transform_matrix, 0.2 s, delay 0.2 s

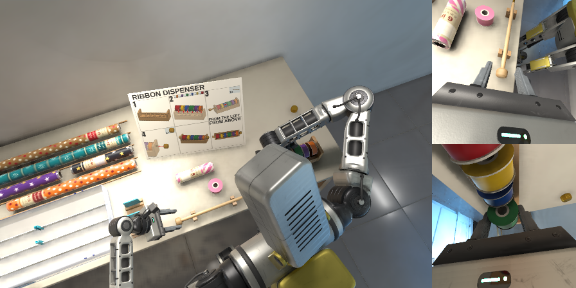R 306 -280 87, -12 -57 -81, 98 -20 -1, 56. L 332 233 64, -15 -72 -68, -98 20 0, 50. Base. Camera 33 197 1145, 40 -21 -90, -53 -85 -4
right matrix: 0.160 0.979 -0.122 0.306 0.798 -0.202 -0.568 -0.280 -0.581 -0.007 -0.814 0.087; gripper: 0.056
left matrix: -0.134 -0.980 -0.148 0.332 -0.668 0.200 -0.717 0.233 0.732 0.003 -0.682 0.064; gripper: 0.050
base: 0.000 0.000 0.000

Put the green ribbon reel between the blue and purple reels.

right matrix: 0.160 0.980 -0.122 0.307 0.799 -0.201 -0.567 -0.279 -0.580 -0.007 -0.815 0.061; gripper: 0.047
left matrix: -0.135 -0.980 -0.148 0.332 -0.669 0.200 -0.716 0.233 0.731 0.003 -0.682 0.065
